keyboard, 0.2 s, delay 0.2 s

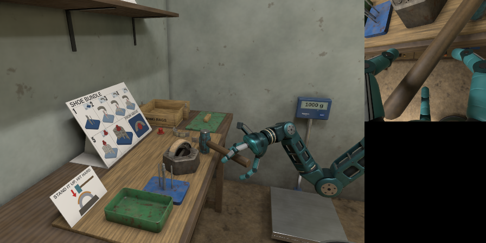R 180 467 788, -74 67 -4, 52 61 60, 109, tips 0 -63 153, 54 31 153, -54 31 153. Base. Camera 501, -1 35 94, 100 2 0

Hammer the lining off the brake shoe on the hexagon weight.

> a5 f4
